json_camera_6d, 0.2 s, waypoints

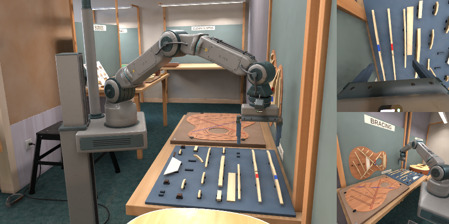R 293 96 1011, 3 97 25, -98 -3 21, 110. Base. Camera 482, -3 -97 -24
{"arm": {"position": [0.293, 0.096, 1.011], "rotation": [-0.211, 0.251, -0.945, -0.977, -0.027, 0.211], "gripper": 0.110}, "base": [0.000, 0.000, 0.000]}

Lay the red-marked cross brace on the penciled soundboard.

{"arm": {"position": [0.295, 0.114, 1.028], "rotation": [-0.211, 0.250, -0.945, -0.977, -0.027, 0.211], "gripper": 0.070}, "base": [0.000, 0.000, 0.000]}
